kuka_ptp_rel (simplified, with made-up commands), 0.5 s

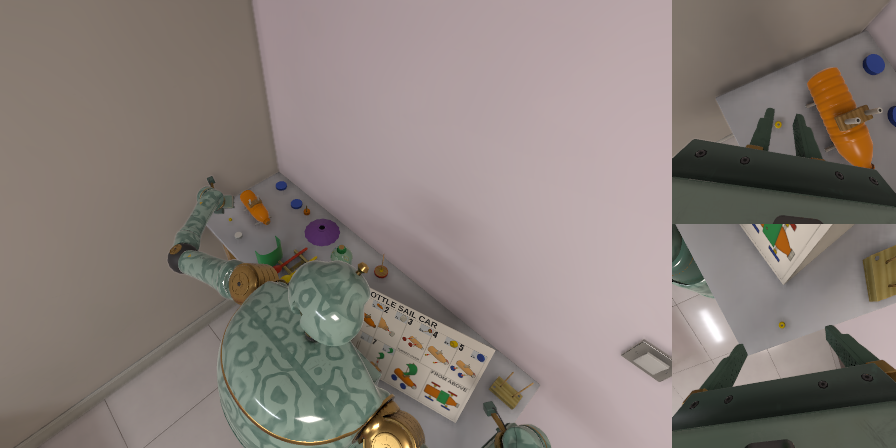R joints -49 74 45 131 111 -95 155, 298 -398 119, 5 16 -99, 99 -13 2, 110. L joints 140 119 -127 72 78 -58 -151, 259 829 100, 37 47 -80, 77 -63 -1, 28. Torso joints 324. Base. Camera -110 -269 1230, 43 48 -76, 74 -67 0

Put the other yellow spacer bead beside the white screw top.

R: PTP_REL {A1 -2.71, A2 0.79, A3 1.73, A4 0.27, A5 0.24, A6 -0.09, A7 1.29}
